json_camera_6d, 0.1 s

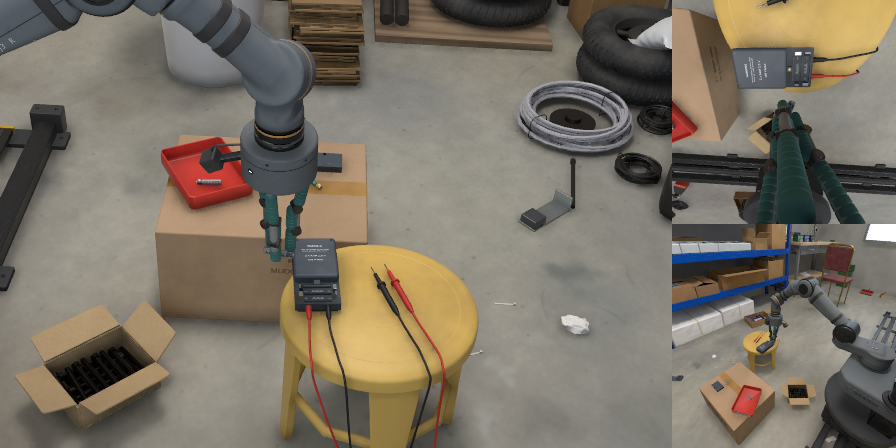R -81 29 1382, -4 71 70, 72 51 -48, 17. Base. Camera 1243, 5 -78 -62
{"arm": {"position": [-0.081, 0.029, 1.382], "rotation": [0.697, -0.480, 0.534, 0.716, 0.509, -0.478], "gripper": 0.017}, "base": [0.000, 0.000, 0.000]}

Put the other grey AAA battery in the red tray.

{"arm": {"position": [-0.100, 0.027, 1.384], "rotation": [0.770, -0.372, 0.519, 0.637, 0.503, -0.584], "gripper": 0.009}, "base": [0.000, 0.000, 0.000]}
